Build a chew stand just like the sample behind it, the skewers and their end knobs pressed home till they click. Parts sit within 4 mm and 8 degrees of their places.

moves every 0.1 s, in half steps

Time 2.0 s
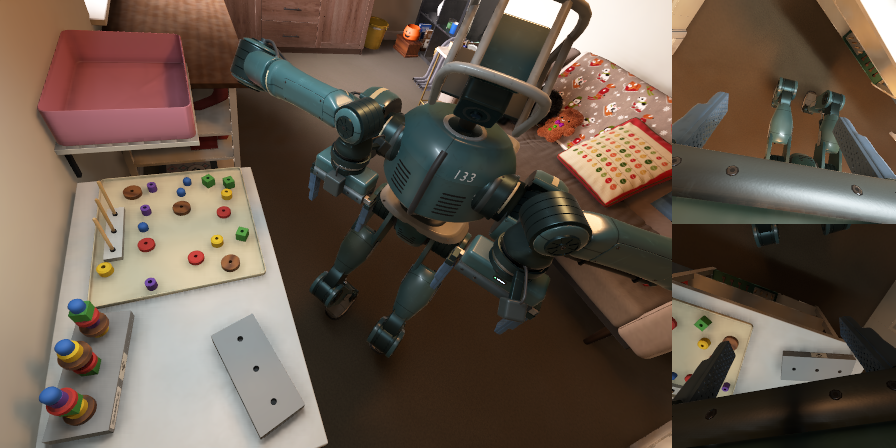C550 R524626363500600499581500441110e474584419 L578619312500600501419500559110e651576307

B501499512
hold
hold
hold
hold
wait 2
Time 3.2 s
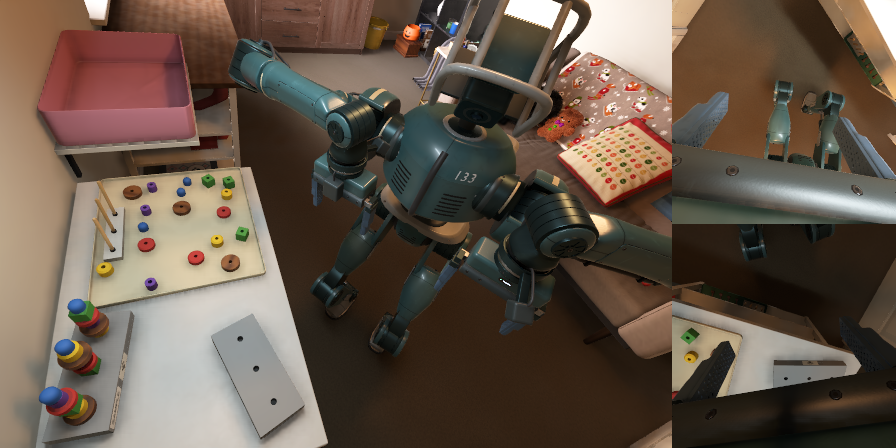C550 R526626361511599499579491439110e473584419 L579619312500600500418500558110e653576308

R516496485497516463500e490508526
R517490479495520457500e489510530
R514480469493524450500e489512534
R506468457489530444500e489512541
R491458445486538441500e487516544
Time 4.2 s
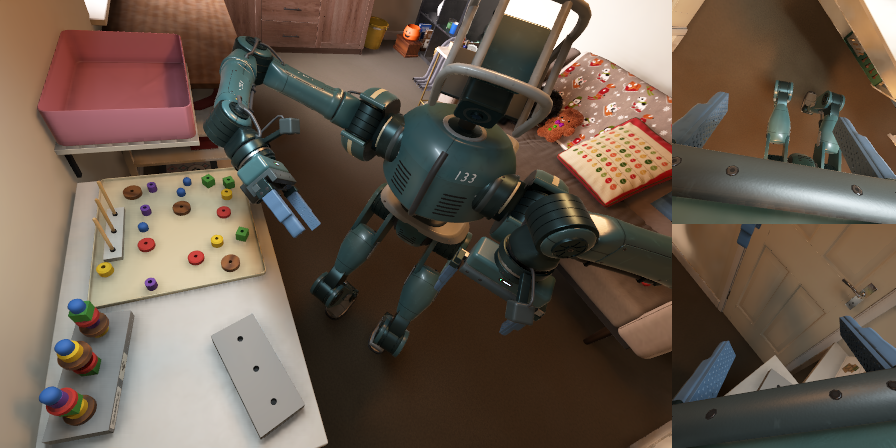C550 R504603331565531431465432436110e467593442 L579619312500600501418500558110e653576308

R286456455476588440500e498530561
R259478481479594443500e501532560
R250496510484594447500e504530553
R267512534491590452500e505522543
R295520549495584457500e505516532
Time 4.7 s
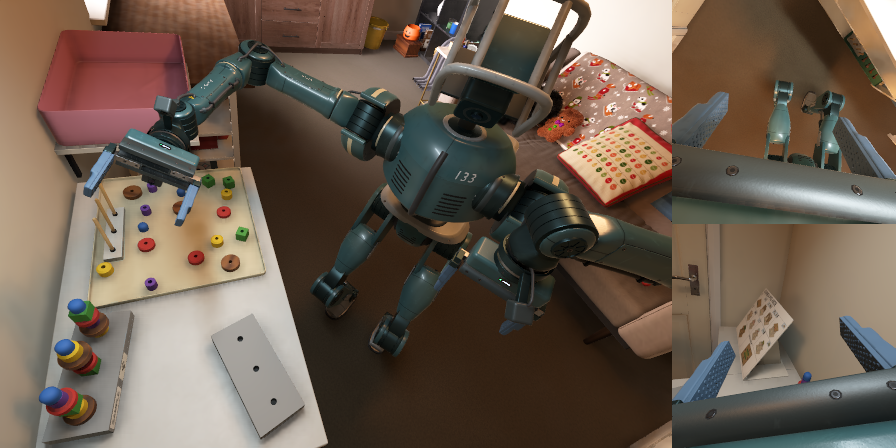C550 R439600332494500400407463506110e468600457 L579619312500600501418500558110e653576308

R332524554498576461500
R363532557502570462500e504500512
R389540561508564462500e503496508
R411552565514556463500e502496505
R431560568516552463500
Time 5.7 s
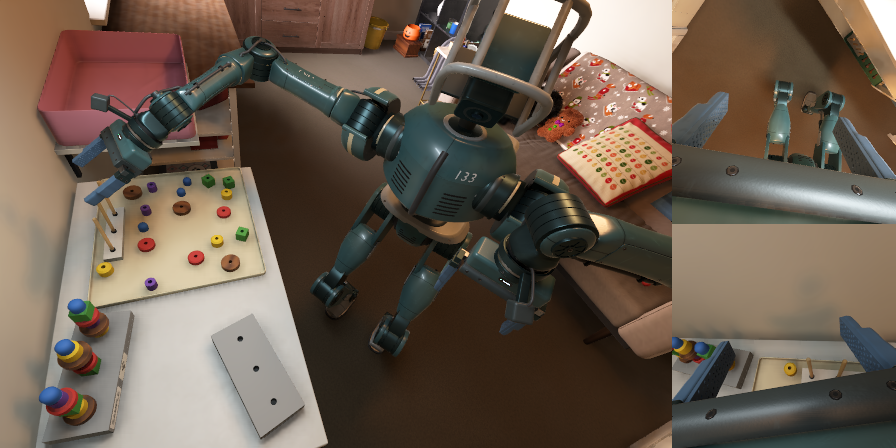C550 R399630368430555454446502584110e469600462 L579619312500600500418500558110e653576308

R512552552518522470500
R517542545518516475500
R517534539515512478500
R516528532512510481500
R513520522509508486500
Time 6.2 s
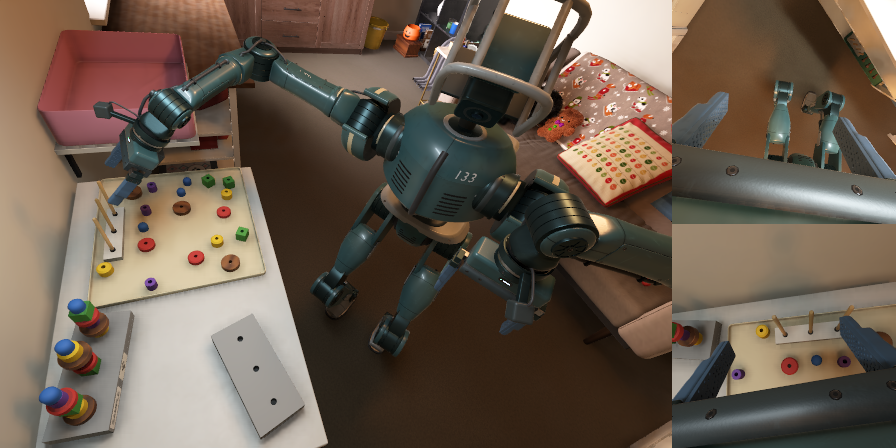C550 R403640379439573470457501590110e469601463 L579619312500600500418500558110e653576308

R508512514505506491500
R504504506e501490496
R502500501501500498500e501494498
Re500500500
hold
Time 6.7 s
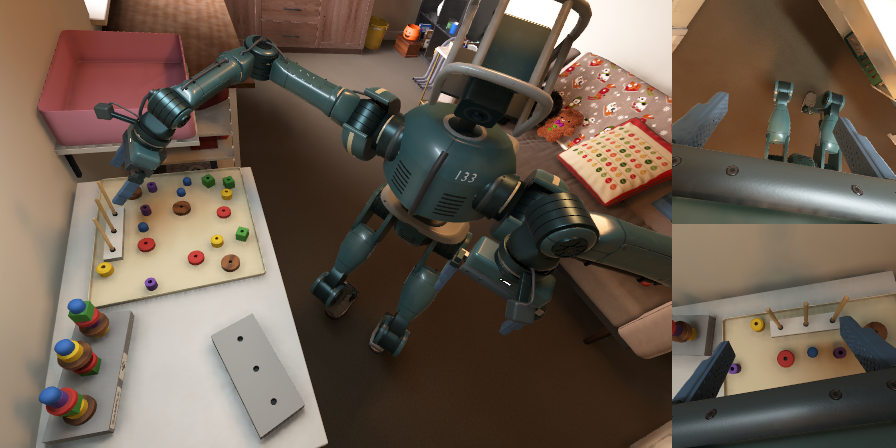C550 R404642381441577474459500591110e469600463 L579619312500600500418500558110e653576308

R498500499
R498514495500500500460 L504500500
R495538490500500500460e493512489 L513500501
R493560485502498501460e489528485 L526500499
R491574479500498500460e486538480 L541500498
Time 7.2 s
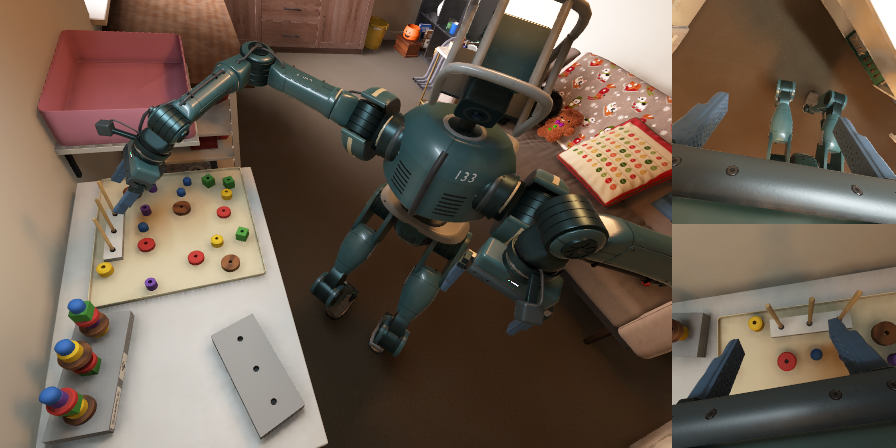C550 R403652378442577474459500591084e468603460 L583619312500600500418500558110e656577308

R491580478500498500460e488534476 L554500499
R491580478499498502460e489524472 L563500498
R493570480499498502460e490526475 L567500498
R493556485500500500466 L569500498
R495536490 L565502499
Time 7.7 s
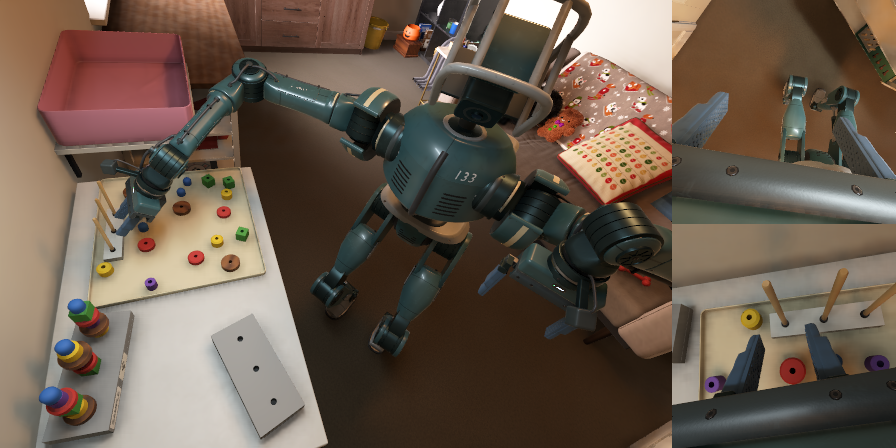C550 R401670372442577473458500591039e465610453 L601619311500600500418500558110e672585311

L558502499
R500502500 L545500500
L530498501
L517500500
hold
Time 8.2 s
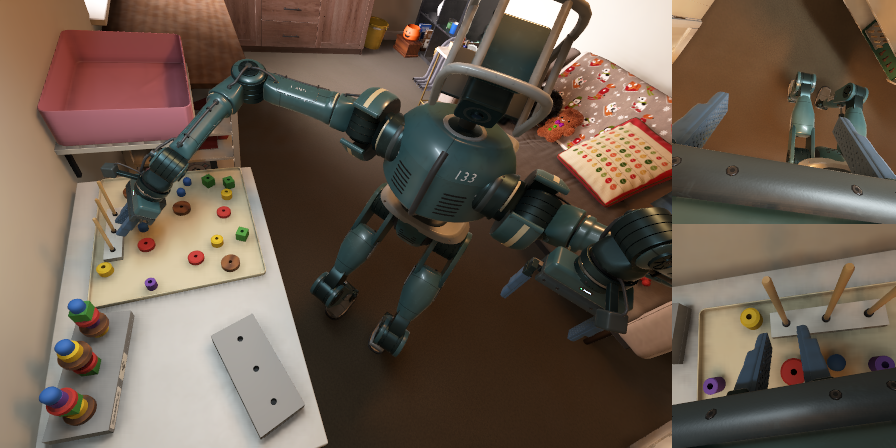C550 R400671372442577473458500591028e465611452 L610619311500600500418500558110e680592314

L503500499
hold
hold
R487514495
R475530488
R465544485
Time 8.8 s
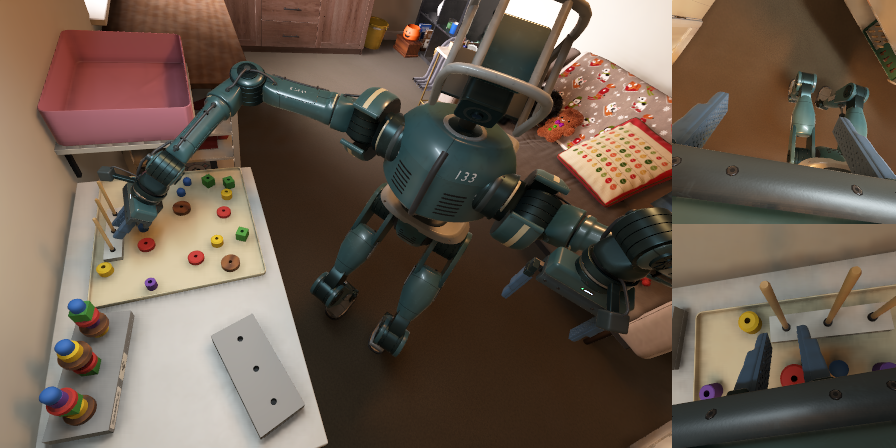C550 R398675371442577473458500591028e464611449 L611619311500600500418500558110e680592314

R461548483
R469540486
R480526490
R491512495
hold
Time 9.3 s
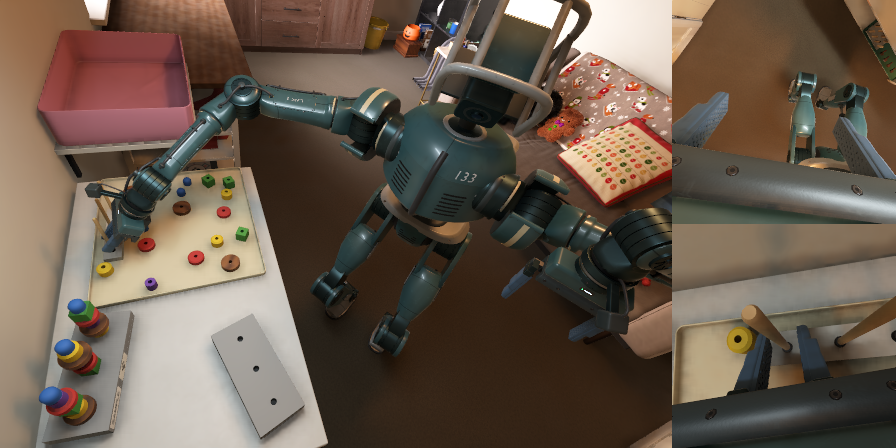C550 R391684367442577473458500591028e463615440 L611619311500600500418500558110e680592314

hold
hold
R500500500500500500472
hold
hold
hold
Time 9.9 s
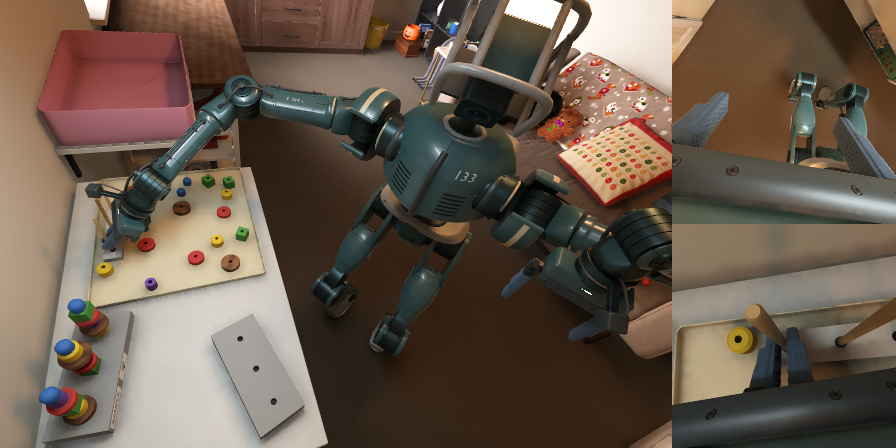C550 R391684367442577473458500591008e463615440 L611619311500600500418500558110e680592314

hold
hold
R500484500
R500458500
R514444490
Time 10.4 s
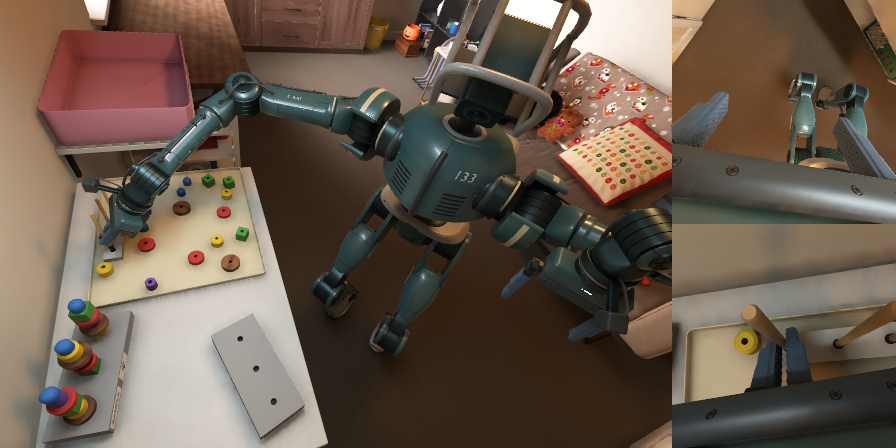C550 R391678367442577473458500591007e463614441 L611619311500600500418500558110e680592314

R540446474500498500500
R563462458500496500500e503474503
R577484448500496500500
R586498443500496500500
R588502443500496500500
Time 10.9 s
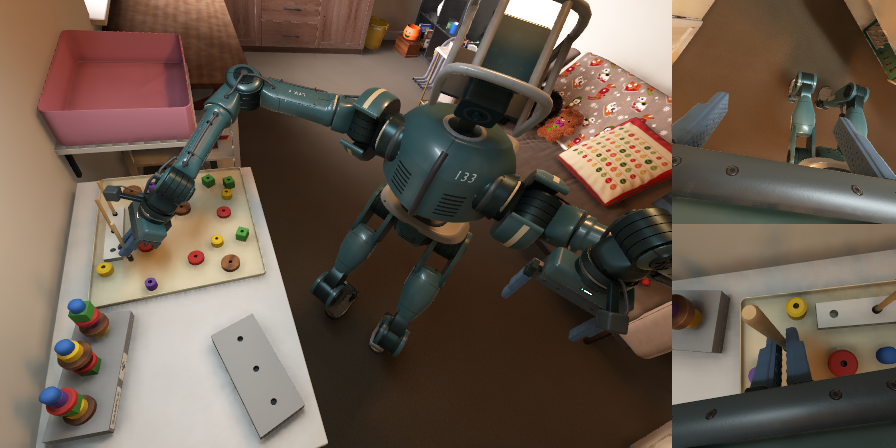C550 R408671356442576471455500589007e464609440 L611619311500600500418500558110e680592314

R588502443500496500500
R588502442500496500500e501492458
R588502442e503488452
R588500443500496500500e505492448
R588502443e507492447
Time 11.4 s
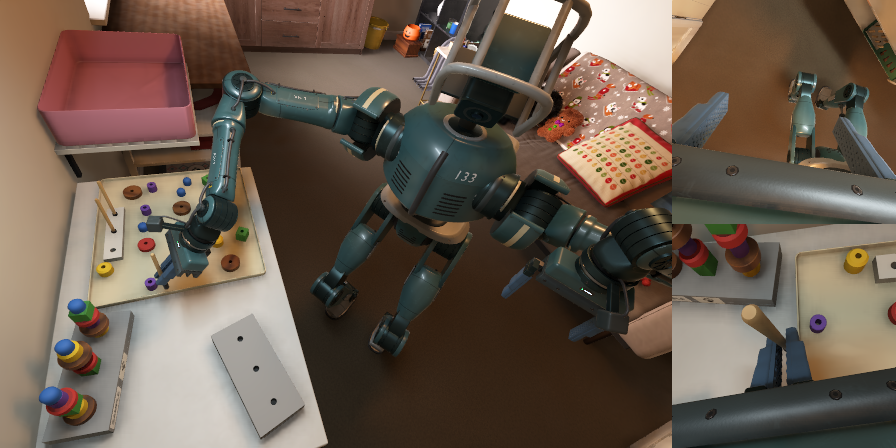C550 R436671339443576469452499588007e464607429 L611619311500600500418500558110e680592314

R588502443501496498500e510496440
R586502443501496498500e513496437
R588502443500496500500e518492436
R588500443500494500500
R588500443
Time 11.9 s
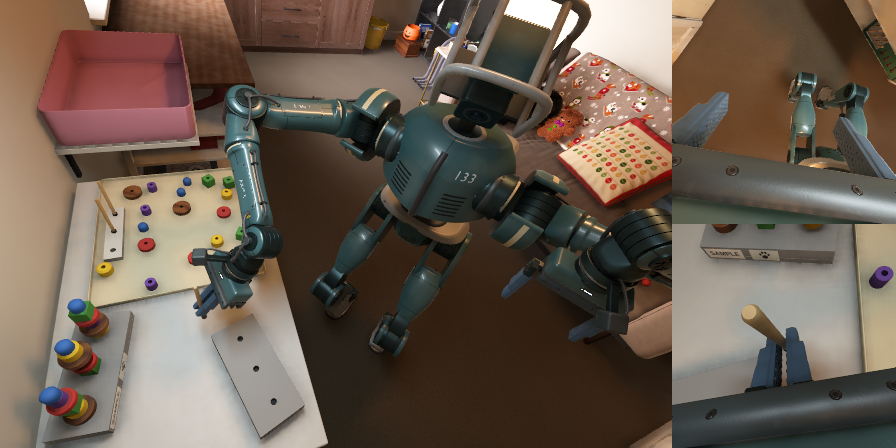C550 R460672323445576467448499586007e469605411 L611619311501600500418500558110e680592314

R588502443500496500500
R586500443
R588500443498496499500
R588500442498496499500e545500432
R586500443500496500500e552500430
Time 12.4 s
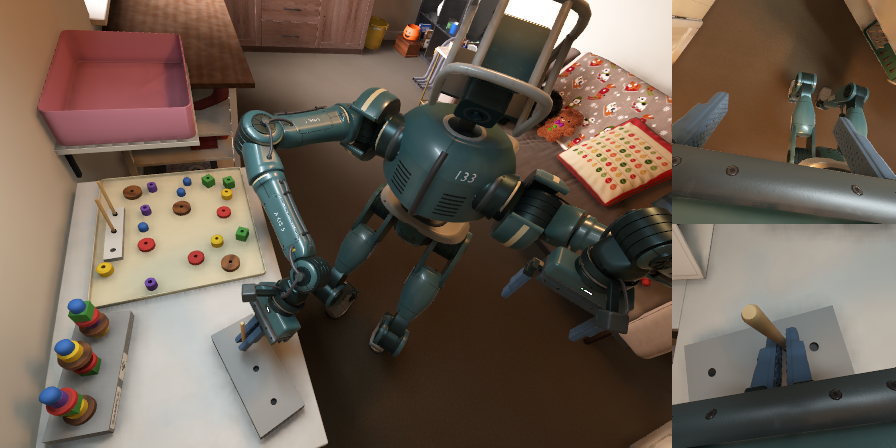C550 R485672307446576465445500584007e479606391 L611619311501600500418500558110e680592314

R588500443500496500500e555506435
R588502443500496500500e560510437
R585502445500494500500
R573500453
R554500465
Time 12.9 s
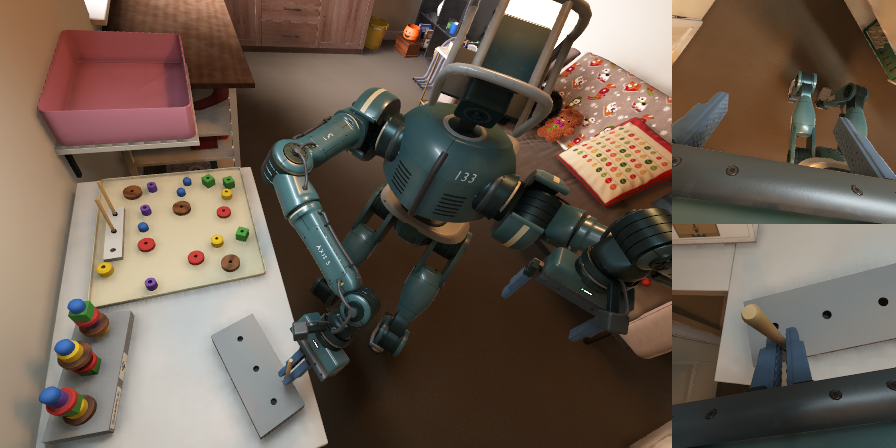C550 R508672293447577463443500582007e496609375 L611619311500600500418500558110e680592314

R531500480
R512500492
hold
R500500500500498500500
hold
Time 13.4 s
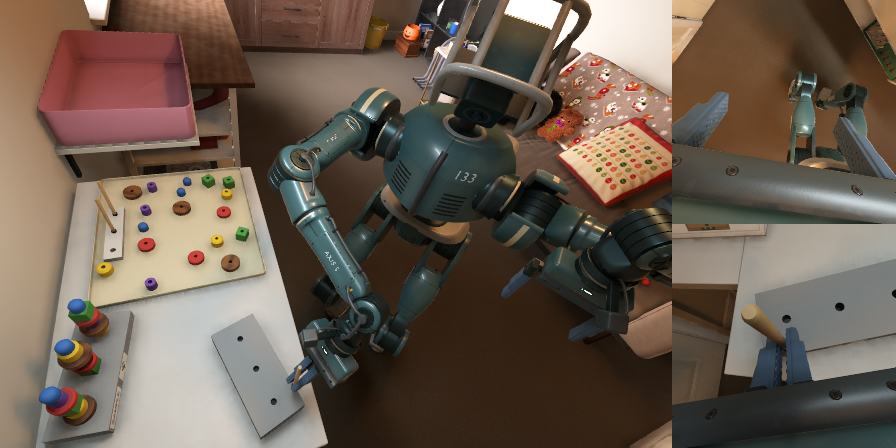C550 R510672291448577463442500581007e499610372 L611619311500600500418500558110e680592314

hold
R478504485
R455508472
R455512472
R467510479
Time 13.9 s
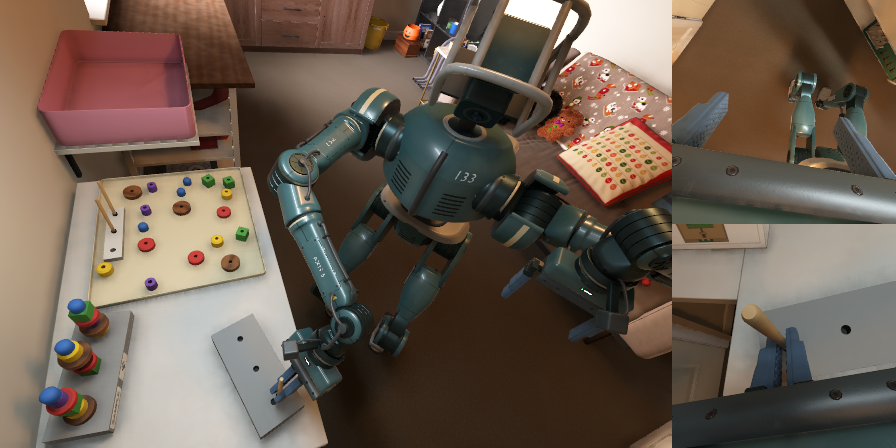C550 R502674286448577463442500582007e499613372 L611619311500600500418500558110e680592314

R483508487
R495510496
R500512500
R500516500
R500524500
